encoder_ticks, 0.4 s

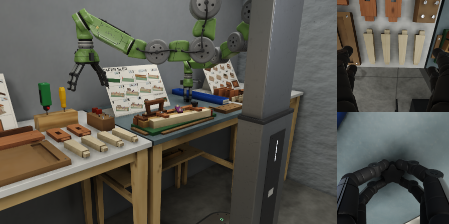R joints 12 33 18 32 149 101 2, 617 -308 23, 0 0 -100, -71 70 0, 9, tips 19 -13 144, 18 12 144, -18 17 146, -18 -18 146. L joints 45 2 73 43 75 -164 119, 408 528 244, 0 0 -100, 0 -100 0, 126, tips 18 74 147, 18 -74 147, -18 -74 147, -18 74 147. Torso joints 836. Base. Camera -595 1023 436, 70 -66 -27, -69 -73 1
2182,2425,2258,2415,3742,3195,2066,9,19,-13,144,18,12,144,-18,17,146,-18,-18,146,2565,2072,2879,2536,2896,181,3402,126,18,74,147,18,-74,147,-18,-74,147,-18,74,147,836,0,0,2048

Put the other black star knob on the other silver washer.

2173,2366,2332,2454,3706,3270,2014,0,19,-9,143,18,5,142,-18,4,141,-18,-5,141,2566,2072,2879,2536,2897,180,3402,126,18,74,147,18,-74,147,-18,-74,147,-18,74,147,836,0,0,2048
